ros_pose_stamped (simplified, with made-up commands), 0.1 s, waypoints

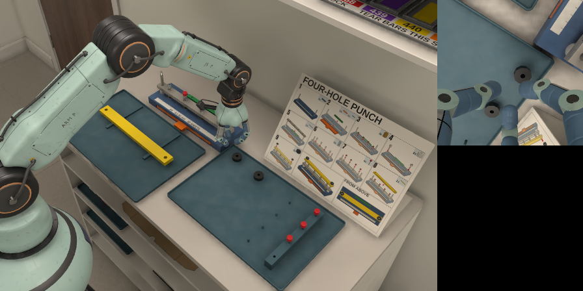R 591 -91 117, -1 1 -100, 100 2 -1, 22, tips 0 -19 146, 16 10 146, -17 9 147. Base. Camera -129 -757 1125, 49 48 -73, 70 -71 0
pose: {position: {x: 0.5914, y: -0.0912, z: 0.1166}, orientation: {x: -0.701, y: -0.713, z: 0.000, w: 0.005}}
gripper: {position: 0.0221}
thumb: {thumb_x: 0.0000, thumb_y: -0.0192, thumb_z: 0.1464}
index: {index_x: 0.0164, index_y: 0.0096, index_z: 0.1464}
middle: {middle_x: -0.0166, middle_y: 0.0092, middle_z: 0.1467}
base: {forward: 0.0000, left: 0.0000, turn_left: 0.000}

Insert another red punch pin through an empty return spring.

pose: {position: {x: 0.5749, y: -0.1901, z: 0.1129}, orientation: {x: -0.702, y: -0.712, z: -0.003, w: 0.008}}
gripper: {position: 0.0223}
thumb: {thumb_x: 0.0000, thumb_y: -0.0193, thumb_z: 0.1464}
index: {index_x: 0.0161, index_y: 0.0090, index_z: 0.1464}
middle: {middle_x: -0.0165, middle_y: 0.0089, middle_z: 0.1467}
